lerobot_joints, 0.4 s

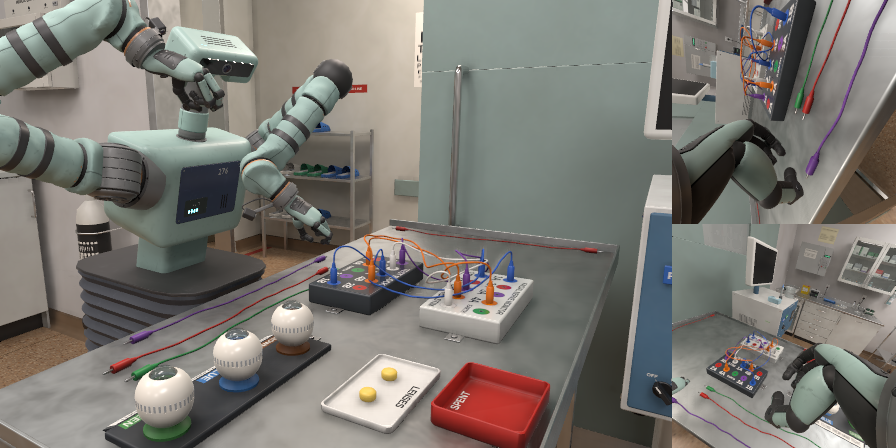R joints 112 113 -47 123 -83 89 -145, 381 -241 1190, 0 50 -87, 100 -1 0, 10, tips 14 23 90, 15 56 91, 5 36 63. L joints 142 29 -109 130 117 -104 146, 386 69 905, 0 51 -86, -100 1 0, 11, tips 14 -23 90, 15 -56 91, 5 -37 63. Torso joints 154. Base. Camera 1016 -870 1194, -52 83 -21, 85 53 0
{"right_j1.pos": 111.9, "right_j2.pos": 112.6, "right_j3.pos": -46.8, "right_j4.pos": 123.4, "right_j5.pos": -83.5, "right_j6.pos": 89.0, "right_j7.pos": -144.7, "right_grip.pos": 13, "right_thumb_x.pos": 14.1, "right_thumb_y.pos": 23.2, "right_thumb_z.pos": 90.3, "right_index_x.pos": 14.7, "right_index_y.pos": 55.6, "right_index_z.pos": 91.4, "right_middle_x.pos": 5.2, "right_middle_y.pos": 36.4, "right_middle_z.pos": 62.8, "left_j1.pos": 141.8, "left_j2.pos": 28.6, "left_j3.pos": -109.1, "left_j4.pos": 130.3, "left_j5.pos": 117.4, "left_j6.pos": -104.4, "left_j7.pos": 146.4, "left_grip.pos": 13, "left_thumb_x.pos": 14.2, "left_thumb_y.pos": -23.0, "left_thumb_z.pos": 90.2, "left_index_x.pos": 14.8, "left_index_y.pos": -55.8, "left_index_z.pos": 91.5, "left_middle_x.pos": 5.4, "left_middle_y.pos": -36.8, "left_middle_z.pos": 62.8, "t1.pos": 154.2, "forward.pos": 0.0, "left.pos": 0.0, "turn_left.pos": 0.0}

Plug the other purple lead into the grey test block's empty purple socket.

{"right_j1.pos": 111.9, "right_j2.pos": 112.7, "right_j3.pos": -46.8, "right_j4.pos": 123.5, "right_j5.pos": -83.4, "right_j6.pos": 88.9, "right_j7.pos": -144.7, "right_grip.pos": 12, "right_thumb_x.pos": 14.0, "right_thumb_y.pos": 23.2, "right_thumb_z.pos": 90.3, "right_index_x.pos": 14.5, "right_index_y.pos": 55.7, "right_index_z.pos": 91.7, "right_middle_x.pos": 5.4, "right_middle_y.pos": 36.5, "right_middle_z.pos": 62.5, "left_j1.pos": 141.5, "left_j2.pos": 28.3, "left_j3.pos": -109.3, "left_j4.pos": 130.3, "left_j5.pos": 117.2, "left_j6.pos": -104.2, "left_j7.pos": 146.6, "left_grip.pos": 13, "left_thumb_x.pos": 14.5, "left_thumb_y.pos": -22.5, "left_thumb_z.pos": 90.3, "left_index_x.pos": 14.3, "left_index_y.pos": -55.0, "left_index_z.pos": 91.5, "left_middle_x.pos": 5.4, "left_middle_y.pos": -36.8, "left_middle_z.pos": 62.7, "t1.pos": 154.2, "forward.pos": 0.0, "left.pos": 0.0, "turn_left.pos": 0.0}
